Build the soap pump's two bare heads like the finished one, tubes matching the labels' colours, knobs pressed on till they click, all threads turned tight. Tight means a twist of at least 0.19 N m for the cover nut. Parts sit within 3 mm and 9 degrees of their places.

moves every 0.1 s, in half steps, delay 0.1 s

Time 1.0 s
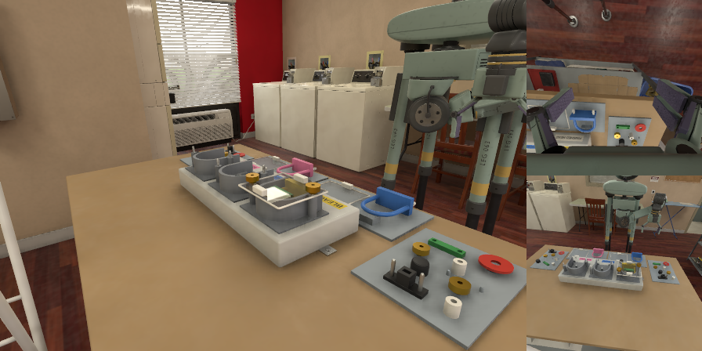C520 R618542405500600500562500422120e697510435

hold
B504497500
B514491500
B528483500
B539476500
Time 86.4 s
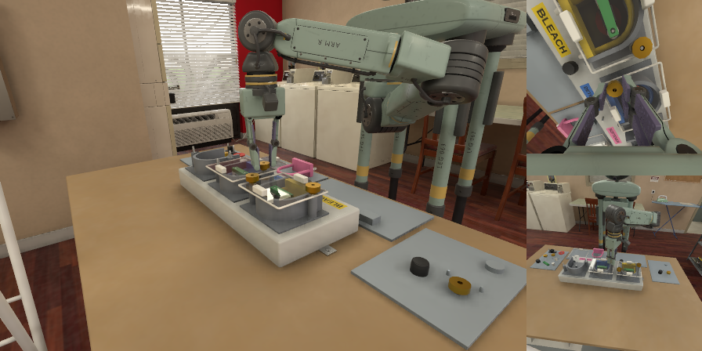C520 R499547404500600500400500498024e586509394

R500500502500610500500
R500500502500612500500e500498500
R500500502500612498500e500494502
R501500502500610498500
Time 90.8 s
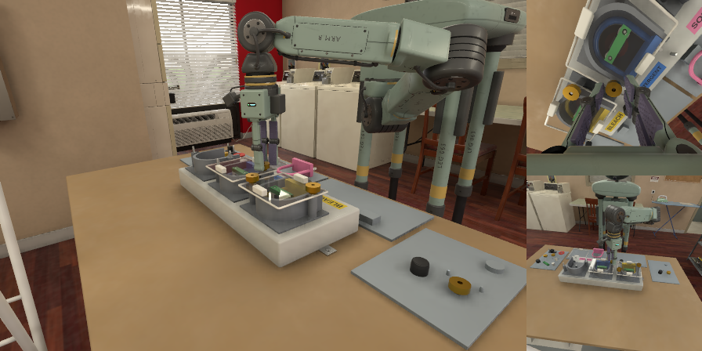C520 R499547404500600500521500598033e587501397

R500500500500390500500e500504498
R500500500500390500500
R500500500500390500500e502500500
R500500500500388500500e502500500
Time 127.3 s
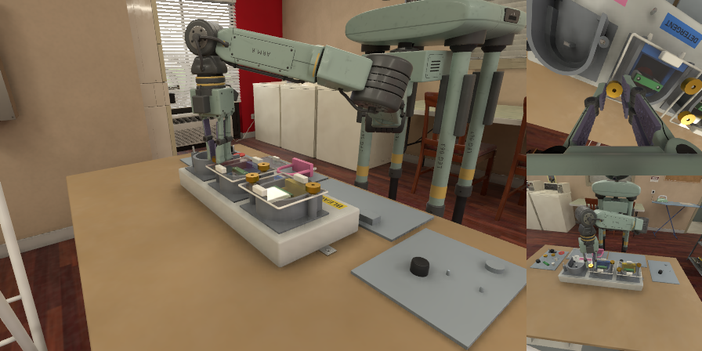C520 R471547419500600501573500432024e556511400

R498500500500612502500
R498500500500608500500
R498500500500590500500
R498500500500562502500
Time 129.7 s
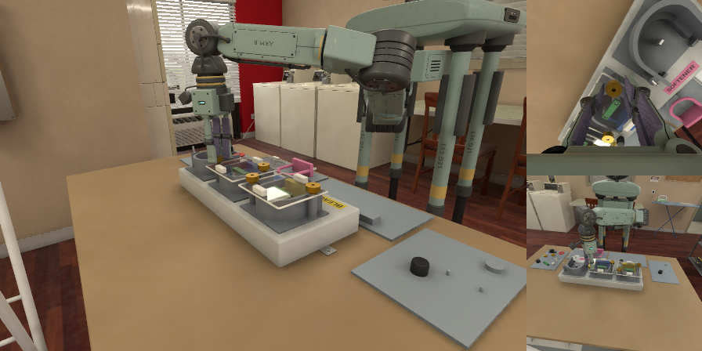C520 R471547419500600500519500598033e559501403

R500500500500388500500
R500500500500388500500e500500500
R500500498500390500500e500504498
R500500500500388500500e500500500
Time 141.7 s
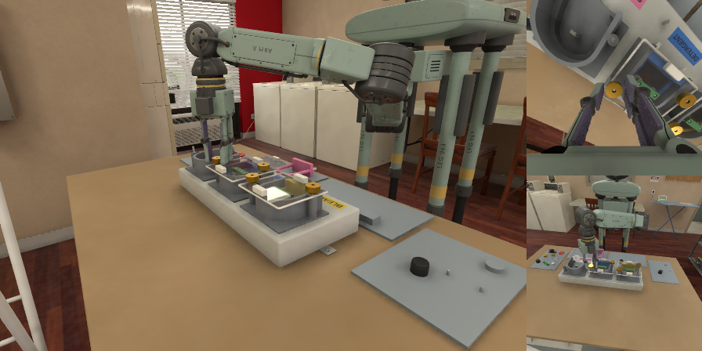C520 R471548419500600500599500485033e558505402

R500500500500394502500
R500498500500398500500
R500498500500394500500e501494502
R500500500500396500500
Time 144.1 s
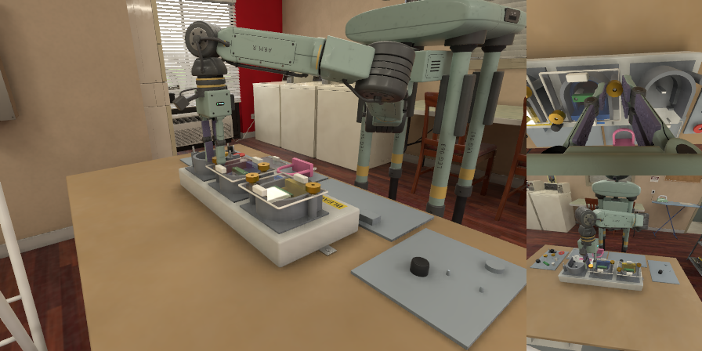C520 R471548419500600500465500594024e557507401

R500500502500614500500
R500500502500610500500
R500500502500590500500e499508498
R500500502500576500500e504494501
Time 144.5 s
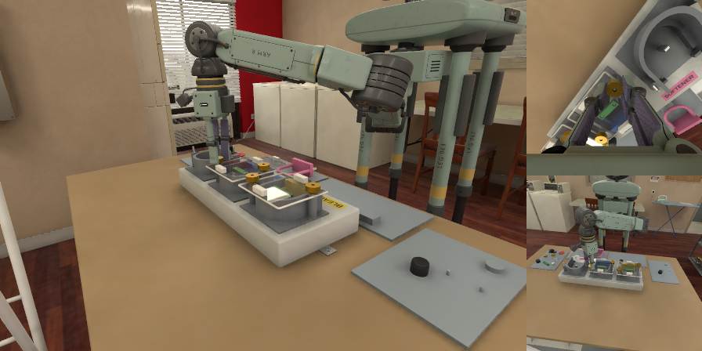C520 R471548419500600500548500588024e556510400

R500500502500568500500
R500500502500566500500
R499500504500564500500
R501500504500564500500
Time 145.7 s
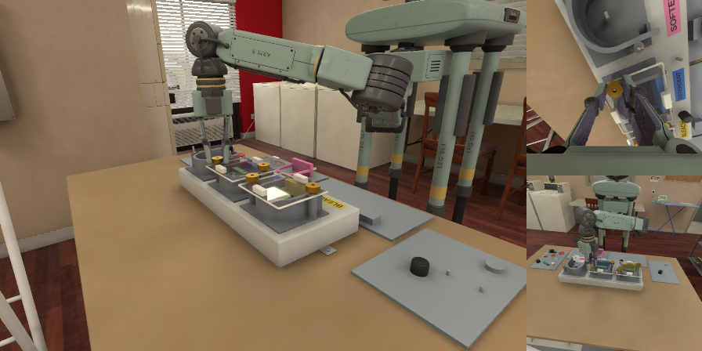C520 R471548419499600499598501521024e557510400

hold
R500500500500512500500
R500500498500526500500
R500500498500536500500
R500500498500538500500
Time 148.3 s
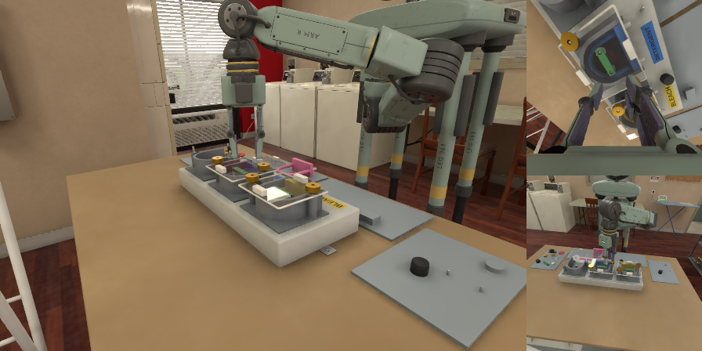C520 R494541400500600499599501513037e583506395

R582500436500476500500
R582500436500476500500
R580500435500476498500
R583502432500476498500
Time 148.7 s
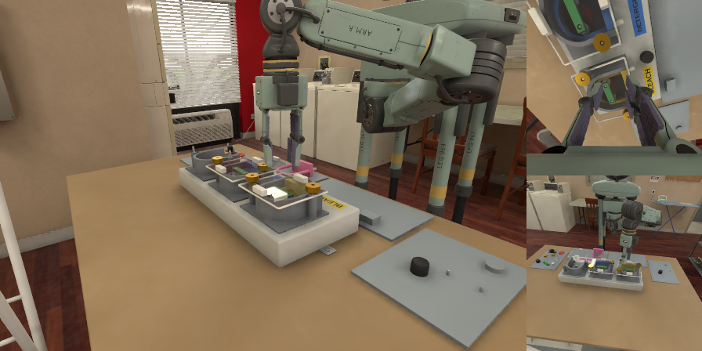C520 R512541386499600500595501530037e600507395

R583502432500476500500
R580506433500476500500
R577512437500476498500
R579524437499476498500e555496518
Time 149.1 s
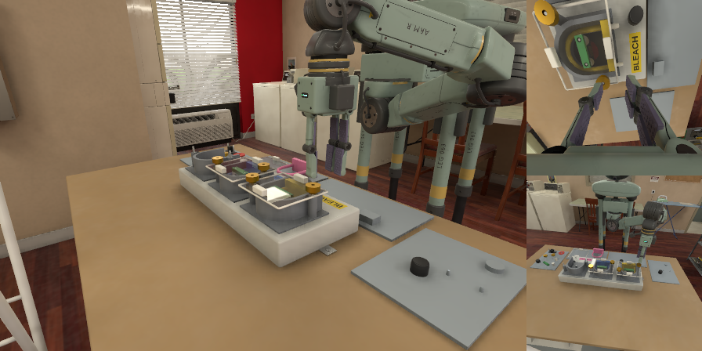C520 R532543369500600500587500550037e614509397

R575536440498476500500e554490522
R572546444500476500500e548506516
R567554446500476500500
R565560446498476500500
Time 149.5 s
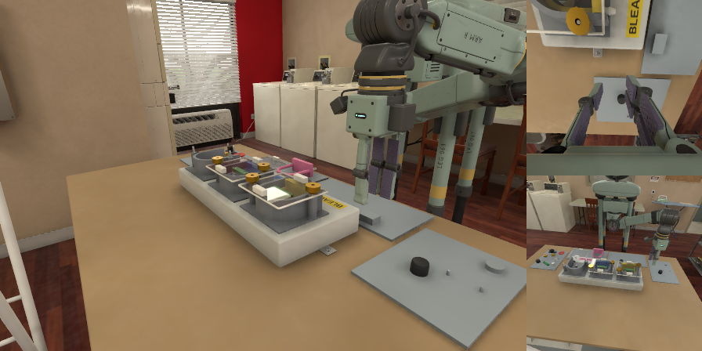C520 R546551358500600500578500563037e625511400

R560554451498478500500
R549542461500484500500
R533530473500488500500
R518516486
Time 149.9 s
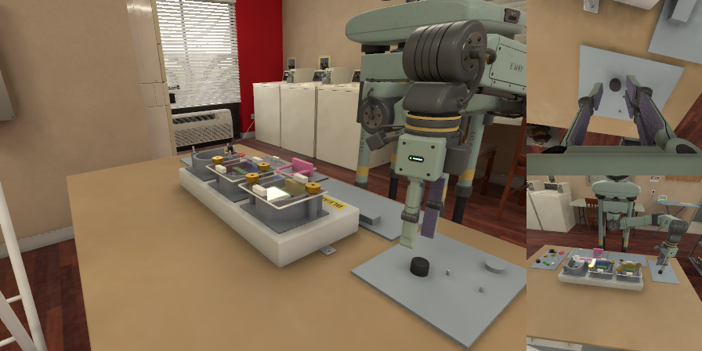C520 R558562347500600500567500574037e630516401

hold
hold
hold
hold
R500520502
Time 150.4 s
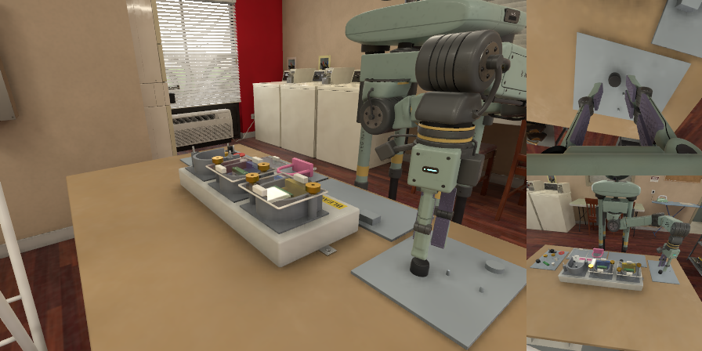C520 R559563347500600500567500575037e630516401

R500540502500500498500
R500544500
R498534500
R500518500
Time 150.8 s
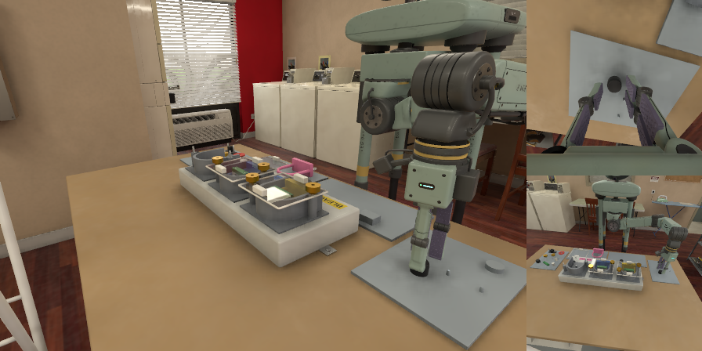C520 R559571347501600500567500575037e631520401

R500506500
hold
R500500500500500500479
hold
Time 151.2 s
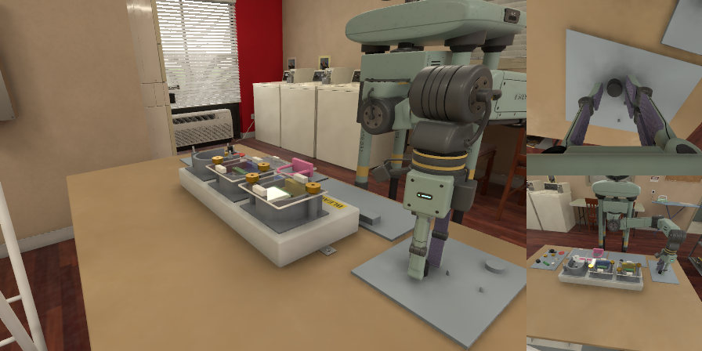C520 R559572347501600500567500575037e631520401

hold
hold
hold
hold
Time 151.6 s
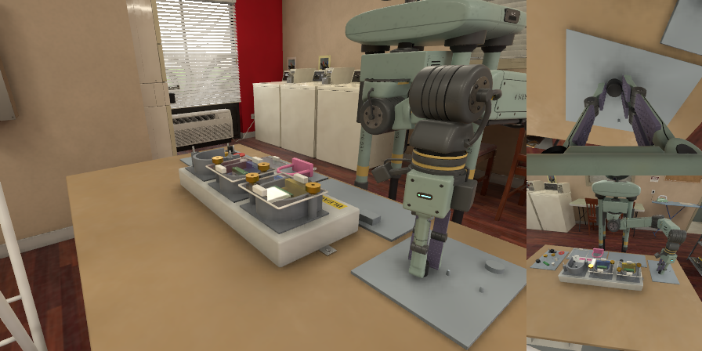C520 R559572347501600500567500575024e631520401

hold
hold
hold
hold
R500478502500498500500
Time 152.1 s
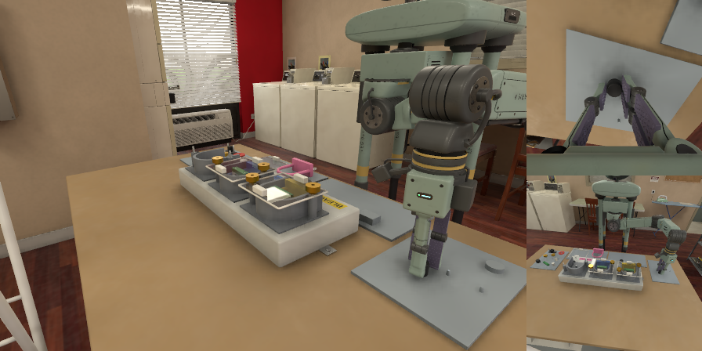C520 R559571347501600500566500575024e631520401

R496452507500492502500
R482436524500482502500
R468434546502474500500
R458434562502470500500
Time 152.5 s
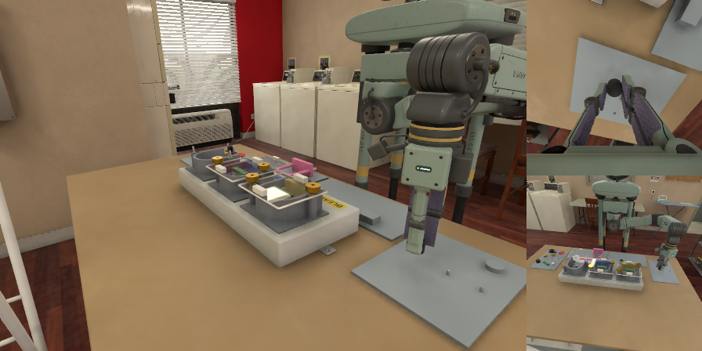C520 R554558354500600500554500584024e630514402

R455436567500468500500
R454440569500468500500
R449442572502468500500
R448450576502468500500
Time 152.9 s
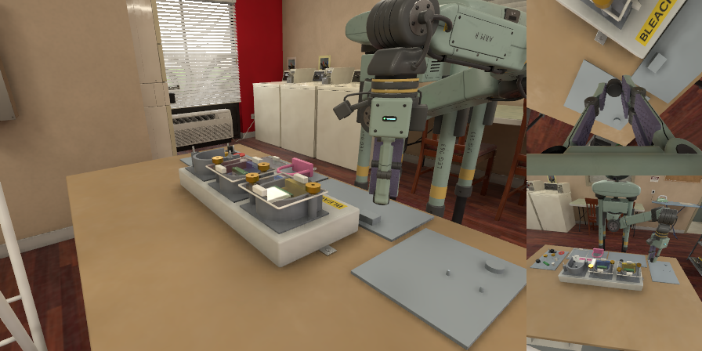C520 R545546367500600499536501593024e626504404

R445460579502468500500e473472500
R445474581502468500500e471490491
R442488585502468500500e467486494
R442496587502468500500e464480497
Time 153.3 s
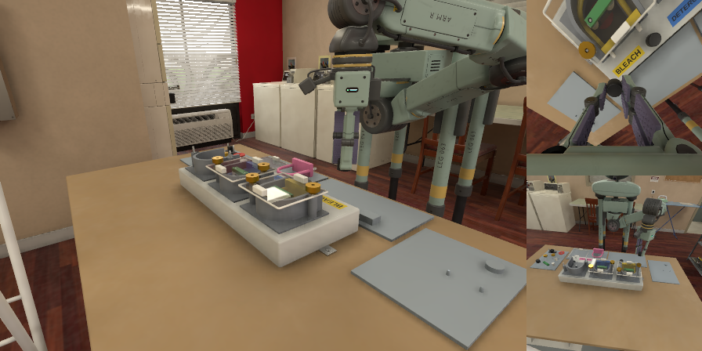C520 R532540388500600500509500600024e620499403

R440498586502468500500e458494488
R440500586500466502500e450500484
R440502586500466500500e445508480
R442500585502468500500e440502485
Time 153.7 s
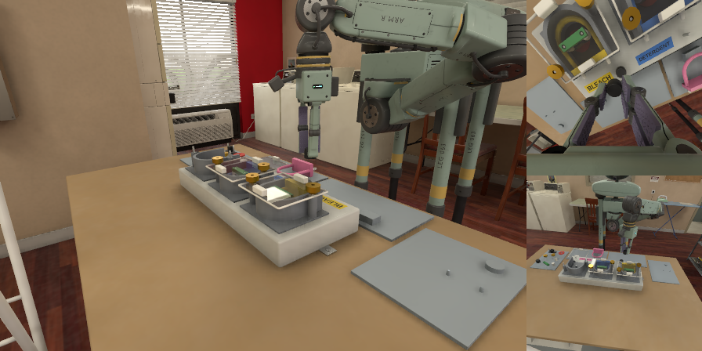C520 R519540407500600499484501599024e609497401

R442500585502468500500e432504485
R442500585500468500500e430498491
R440500586500466502500e421502493
R442500585500468502500e420498499
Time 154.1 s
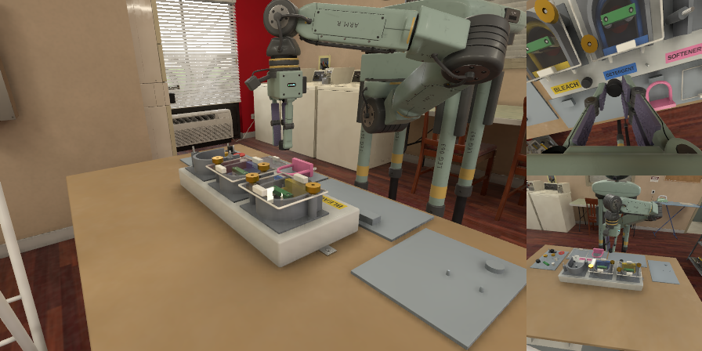C520 R508540423500600499463501593024e593497399

R445506579502468500500e420508499
R464532555502470500500e446518495
R484558523502474500500
R497554505501482502500
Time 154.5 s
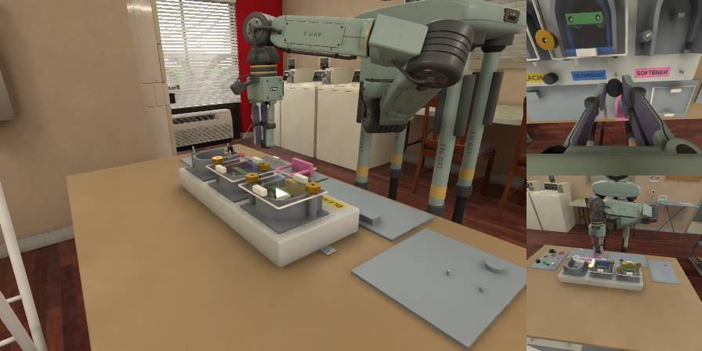C520 R500546435500600499444501583024e581500398

R500538500
R500524500500498500500
R500520500
hold
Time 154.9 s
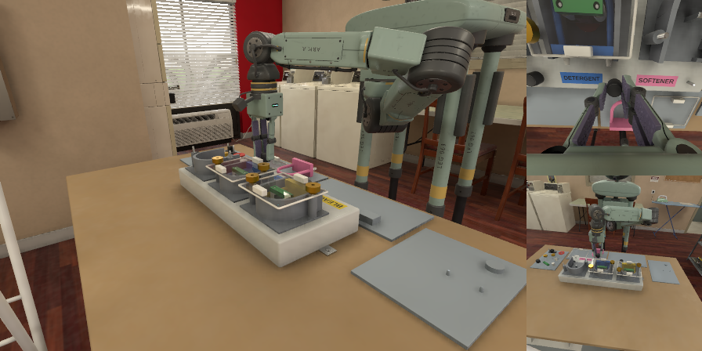C520 R500553436500600500440500580024e581502397

hold
hold
R500502498
R500508498
R500510498
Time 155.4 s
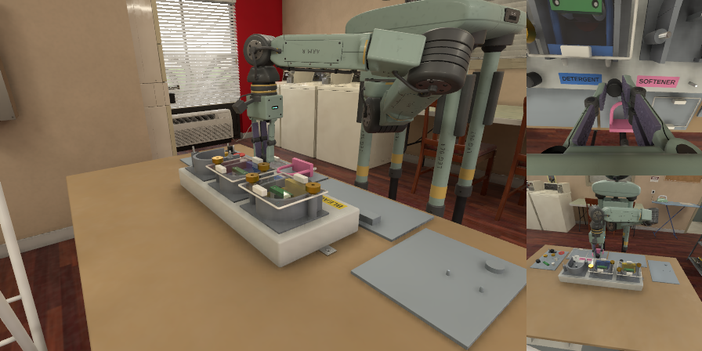C520 R500554435500600500440500580024e581502397

R500510500
R500510500
R500510500
R500510500
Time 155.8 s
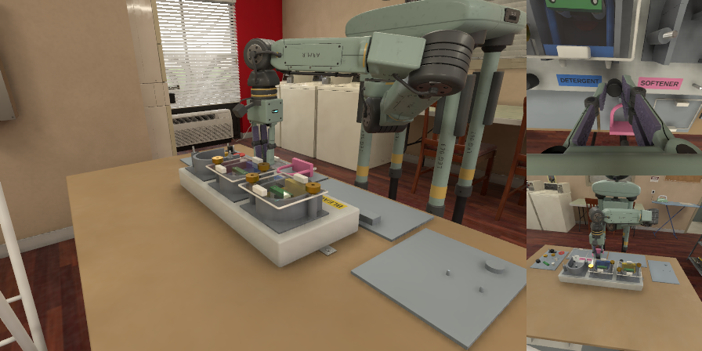C520 R500556435500600500441500580024e581503397

R500510500
R500512500
R500512500
R500508500
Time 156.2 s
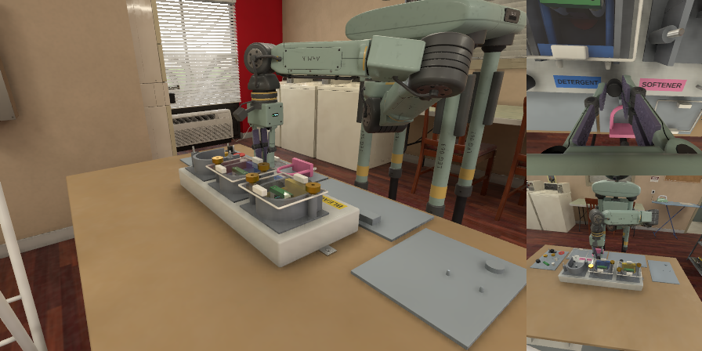C520 R500558435500600500441500580024e581504396

hold
hold
R500508498
R500514500
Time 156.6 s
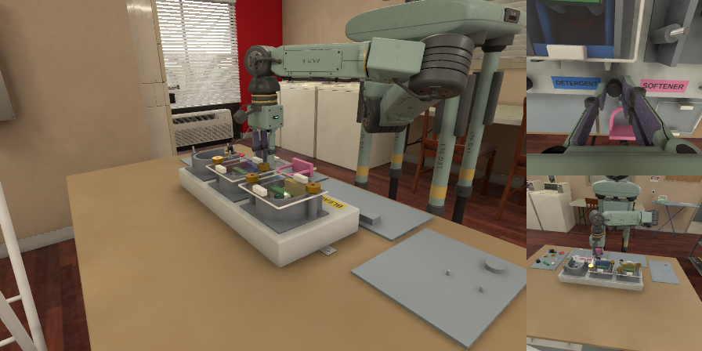C520 R500559435500600500441500580024e581504396

R500514500
R500520500
R500522498
R499524498
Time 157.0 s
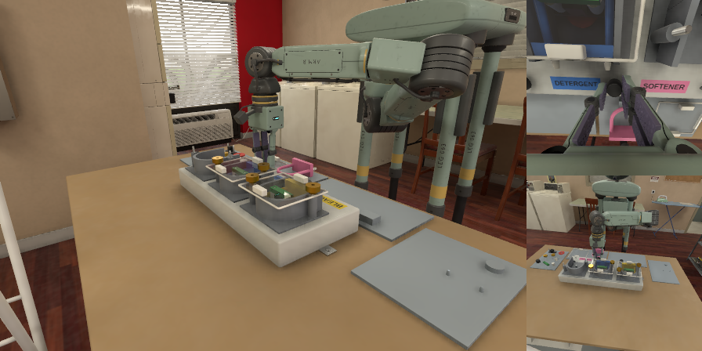C520 R500560436499600499441500580024e581504396

hold
hold
R499516498
R499508498
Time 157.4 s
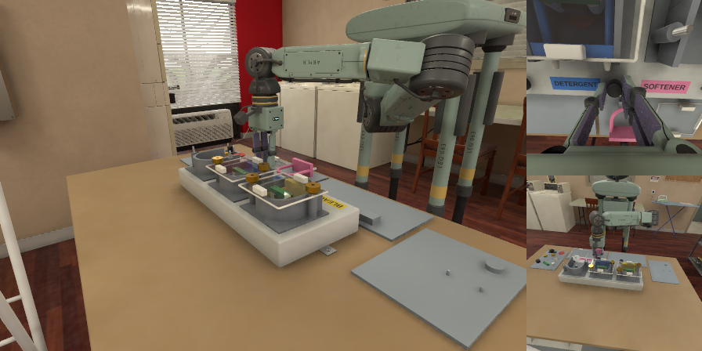C520 R500560435499600499440500580024e581504396

R500502498
R500496498502500500490
hold
hold
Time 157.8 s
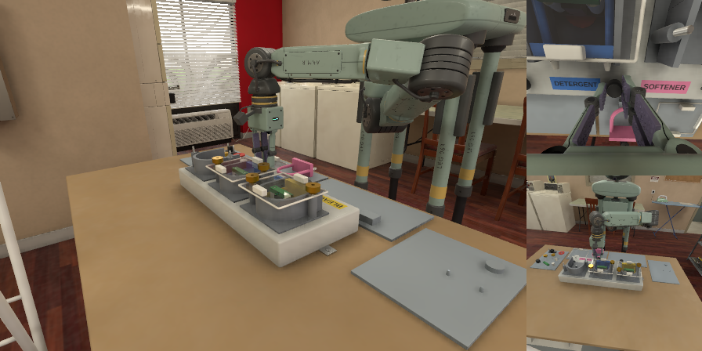C520 R500560435500600500441500580024e581504396

hold
hold
R500500500500500500500
hold
hold
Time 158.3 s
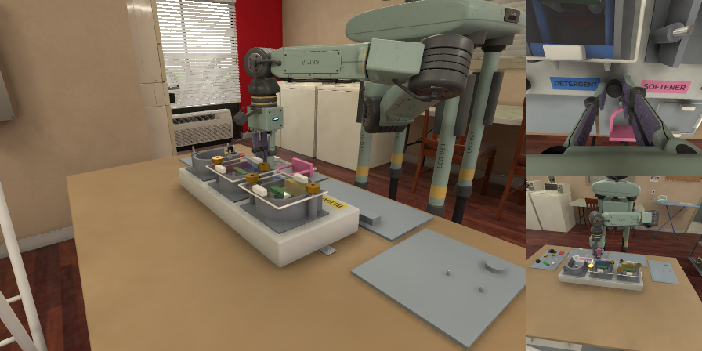C520 R500560435500600500441500580024e581504396

hold
R500500500500500500510
R500500500500500500508
hold
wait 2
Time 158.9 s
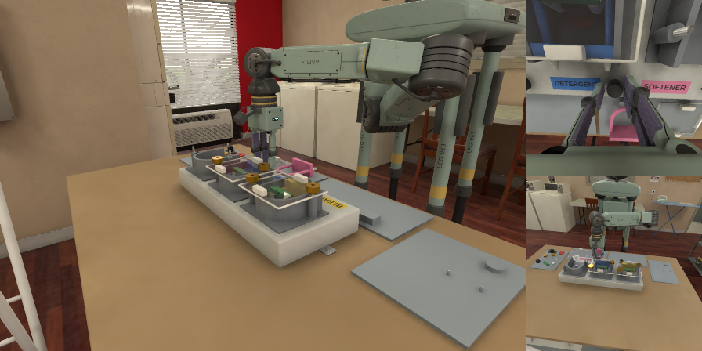C520 R500560435500600500441501580032e581504396

hold
R500474500501502502500
R500446500501506502500
R498424508500518500500
R493420521500528498521
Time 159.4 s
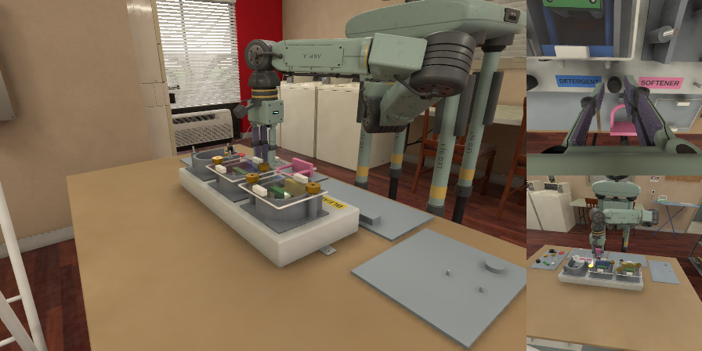C520 R500552436499600500444499583032e581501398

R481444551500534500500
R473478578500536500500
R469502591500538500500
R469516593500536500500
